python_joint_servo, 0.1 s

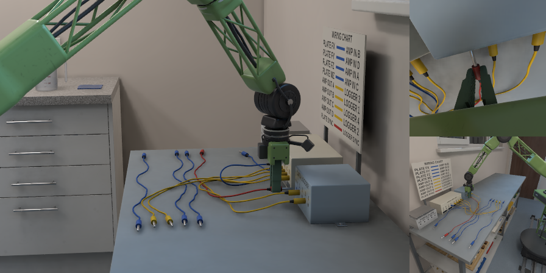R joints 8 50 95 0 35 25, 911 -120 31, -1 0 -100, -55 -83 0, 12. Torso joints 658. Base. Camera -197 -1272 538, 59 77 -22, 79 -61 -1
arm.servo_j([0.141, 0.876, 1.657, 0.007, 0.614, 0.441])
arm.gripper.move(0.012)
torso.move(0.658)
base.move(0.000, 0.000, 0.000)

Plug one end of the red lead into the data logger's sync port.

arm.servo_j([0.143, 0.880, 1.648, 0.007, 0.620, 0.439])
arm.gripper.move(0.000)
base.move(0.000, 0.000, -0.001)
